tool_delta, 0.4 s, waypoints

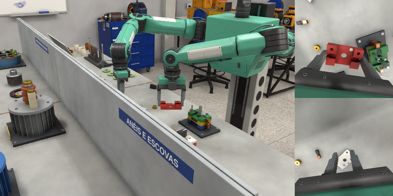R -126 521 1244, 0 100 0, -33 0 94, 32. L 105 506 1091, -1 100 -1, 100 1 2, 89. Base. Camera 622, 0 40 91, 100 -1 0

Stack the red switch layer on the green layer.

R496489489 L493548472500500410490 B500500500
